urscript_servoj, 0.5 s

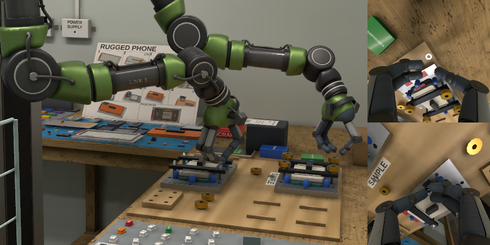R joints -36 -3 101 13 -56 161, 425 56 62, 3 4 -100, -61 -79 -5, 2, tips 0 -10 129, 12 8 130, -12 8 130. L joints 11 27 59 37 -61 119, 678 277 50, 3 -4 -100, 78 -62 5, 20, tips 0 19 129, 12 -18 130, -12 -18 131. Torso joints 731. Base. Camera 669 -1224 411, -25 95 -20, 97 26 3
servoj([-0.6308, -0.0580, 1.7609, 0.2215, -0.9818, 2.8090]) # right
rq_move(251) # right
set_thumb([0.000, -0.010, 0.129]) # right
set_index([0.012, 0.008, 0.130]) # right
set_middle([-0.012, 0.008, 0.130]) # right
servoj([0.1997, 0.4736, 1.0237, 0.6410, -1.0625, 2.0797]) # left
rq_move(215) # left
set_thumb([0.000, 0.019, 0.129]) # left
set_index([0.012, -0.018, 0.130]) # left
set_middle([-0.012, -0.018, 0.131]) # left
set_torso([0.731])
set_base([0.000, 0.000, 0.0000])

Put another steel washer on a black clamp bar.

rq_move(255) # right
set_thumb([0.000, -0.006, 0.126]) # right
set_index([0.012, 0.005, 0.128]) # right
set_middle([-0.012, 0.005, 0.129]) # right
servoj([0.2021, 0.5103, 0.9143, 0.6693, -1.0002, 2.0219]) # left
set_thumb([0.000, 0.020, 0.130]) # left
set_index([0.012, -0.017, 0.130]) # left
set_base([0.000, 0.000, -0.0002])
